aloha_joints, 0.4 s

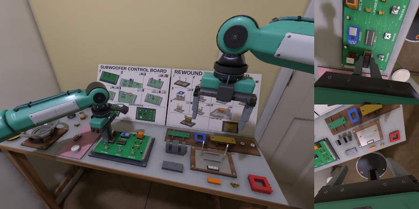R joints 116 17 -87 95 116 -98 80, 501 8 246, 0 0 -100, 0 -100 0, 110. L joints 75 74 -68 115 90 -99 -40, 489 410 47, 0 -1 -100, -99 -17 0, 19. Torso joints 463. Base. Camera 138 36 479, 80 33 -50, 38 -92 0
[1.316, 1.299, -1.182, 2.013, 1.572, -1.722, -0.702, 0.17, 2.032, 0.301, -1.524, 1.656, 2.028, -1.709, 1.398, 1.00, 0.463, 0.000, 0.000, 0.000]

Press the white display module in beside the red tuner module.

[1.297, 1.301, -1.191, 2.010, 1.557, -1.699, -0.709, 0.00, 2.031, 0.297, -1.525, 1.648, 2.028, -1.710, 1.395, 1.00, 0.462, 0.000, 0.000, 0.000]
